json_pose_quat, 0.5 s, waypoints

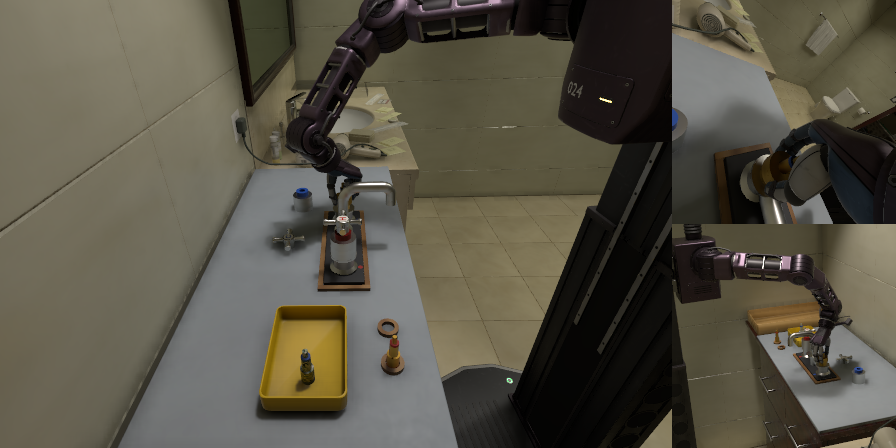R 439 -275 909, 0 -1 -100, -84 -54 0, 32, tips 12 16 104, 21 60 105, 6 62 105, -9 35 47, -18 35 43. Base. Camera 503 477 1321, -5 -84 -54, -100 8 -3
{"arm": {"position": [0.439, -0.275, 0.909], "rotation": [0.001, 0.877, -0.480, 0.003], "gripper": 0.032, "thumb": [0.012, 0.016, 0.104], "index": [0.021, 0.060, 0.105], "middle": [0.006, 0.062, 0.105], "ring": [-0.009, 0.035, 0.047], "little": [-0.018, 0.035, 0.043]}, "base": [0.000, 0.000, 0.000]}

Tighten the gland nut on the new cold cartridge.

{"arm": {"position": [0.438, -0.273, 0.910], "rotation": [-0.001, 0.483, -0.876, 0.000], "gripper": 0.017, "thumb": [0.015, 0.044, 0.096], "index": [0.018, 0.046, 0.101], "middle": [0.004, 0.046, 0.100], "little": [-0.018, 0.034, 0.043]}}
